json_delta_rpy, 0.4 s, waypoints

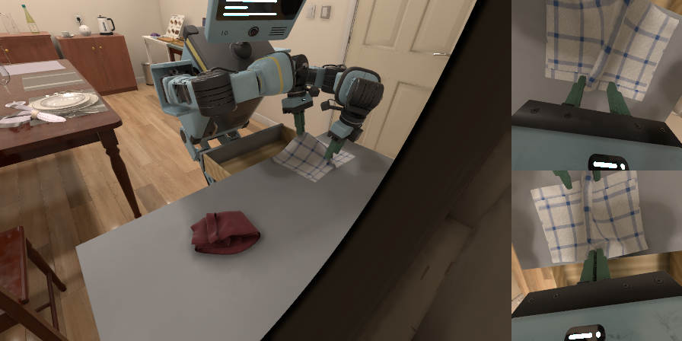R 461 20 884, 29 1 -96, 7 -100 1, 3. L 597 27 856, -22 -2 -97, -6 100 -1, 40. Base. Camera 930 -599 1253, -61 54 -58, 65 76 2

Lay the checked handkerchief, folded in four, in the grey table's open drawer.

{"right": {"grip": 0.01}, "left": {"position": {"x": -11.9, "y": -5.1, "z": -13.3}, "grip": 0.40}}
